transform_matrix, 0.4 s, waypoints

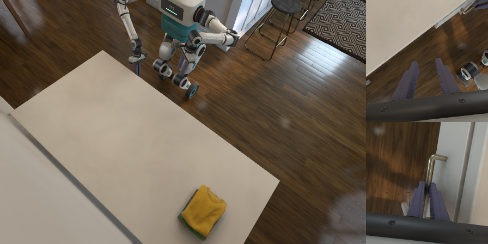R 542 -5 715, 33 25 -91, 94 0 34, 12. L 486 363 1031, 17 -14 -98, -48 -88 4, 40. Base. Camera 1302 903 2128, -42 -23 -88, -62 78 9
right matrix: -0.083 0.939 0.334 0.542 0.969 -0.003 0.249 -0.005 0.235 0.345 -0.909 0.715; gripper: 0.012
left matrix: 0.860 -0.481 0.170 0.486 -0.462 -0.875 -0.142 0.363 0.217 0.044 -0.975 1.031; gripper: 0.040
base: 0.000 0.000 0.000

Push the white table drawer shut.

right matrix: -0.075 0.938 0.337 0.549 0.971 -0.008 0.238 -0.007 0.226 0.345 -0.911 0.714; gripper: 0.000
left matrix: 0.860 -0.481 0.170 0.486 -0.462 -0.876 -0.142 0.363 0.217 0.043 -0.975 1.031
